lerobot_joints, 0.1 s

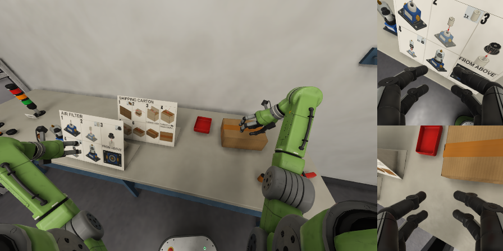R joints 30 4 94 26 99 -155 147, 544 -323 253, 29 39 -87, 0 -91 -41, 44, tips 19 -30 147, 18 30 147, -18 30 147, -18 -30 147. L joints 49 -16 87 60 64 -123 105, 476 516 232, 59 13 -80, 21 -98 0, 40, tips 18 28 146, 18 -28 147, -18 -27 146, -18 28 146. Torso joints 717. Base. Head -3 44. Camera 115 -4 708, 72 -4 -70, -5 -100 0
{"right_j1.pos": 29.8, "right_j2.pos": 4.3, "right_j3.pos": 93.8, "right_j4.pos": 25.6, "right_j5.pos": 98.8, "right_j6.pos": -155.5, "right_j7.pos": 146.8, "right_grip.pos": 35, "right_thumb_x.pos": 18.6, "right_thumb_y.pos": -30.1, "right_thumb_z.pos": 147.0, "right_index_x.pos": 18.4, "right_index_y.pos": 30.2, "right_index_z.pos": 146.7, "right_middle_x.pos": -18.4, "right_middle_y.pos": 29.7, "right_middle_z.pos": 147.0, "right_ring_x.pos": -18.4, "right_ring_y.pos": -30.1, "right_ring_z.pos": 146.9, "left_j1.pos": 49.4, "left_j2.pos": -16.3, "left_j3.pos": 87.2, "left_j4.pos": 59.9, "left_j5.pos": 64.3, "left_j6.pos": -122.8, "left_j7.pos": 104.7, "left_grip.pos": 32, "left_thumb_x.pos": 18.2, "left_thumb_y.pos": 28.1, "left_thumb_z.pos": 146.1, "left_index_x.pos": 18.4, "left_index_y.pos": -27.9, "left_index_z.pos": 146.5, "left_middle_x.pos": -18.4, "left_middle_y.pos": -27.5, "left_middle_z.pos": 146.4, "left_ring_x.pos": -18.4, "left_ring_y.pos": 27.6, "left_ring_z.pos": 146.4, "t1.pos": 717.0, "forward.pos": 0.0, "left.pos": 0.0, "turn_left.pos": 0.0, "pan.pos": -3.1, "tilt.pos": 44.0}

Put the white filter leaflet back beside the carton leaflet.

{"right_j1.pos": 25.8, "right_j2.pos": 5.9, "right_j3.pos": 94.1, "right_j4.pos": 25.2, "right_j5.pos": 103.9, "right_j6.pos": -155.8, "right_j7.pos": 141.5, "right_grip.pos": 35, "right_thumb_x.pos": 18.6, "right_thumb_y.pos": -30.3, "right_thumb_z.pos": 147.0, "right_index_x.pos": 18.4, "right_index_y.pos": 30.3, "right_index_z.pos": 147.0, "right_middle_x.pos": -18.4, "right_middle_y.pos": 30.0, "right_middle_z.pos": 147.0, "right_ring_x.pos": -18.4, "right_ring_y.pos": -31.0, "right_ring_z.pos": 146.9, "left_j1.pos": 49.4, "left_j2.pos": -16.3, "left_j3.pos": 87.2, "left_j4.pos": 59.9, "left_j5.pos": 64.4, "left_j6.pos": -122.8, "left_j7.pos": 104.7, "left_grip.pos": 32, "left_thumb_x.pos": 18.2, "left_thumb_y.pos": 28.0, "left_thumb_z.pos": 146.2, "left_index_x.pos": 18.4, "left_index_y.pos": -28.4, "left_index_z.pos": 146.7, "left_middle_x.pos": -18.4, "left_middle_y.pos": -27.8, "left_middle_z.pos": 146.4, "left_ring_x.pos": -18.4, "left_ring_y.pos": 27.9, "left_ring_z.pos": 146.5, "t1.pos": 717.0, "forward.pos": 0.1, "left.pos": 0.1, "turn_left.pos": 0.0, "pan.pos": -3.1, "tilt.pos": 44.0}
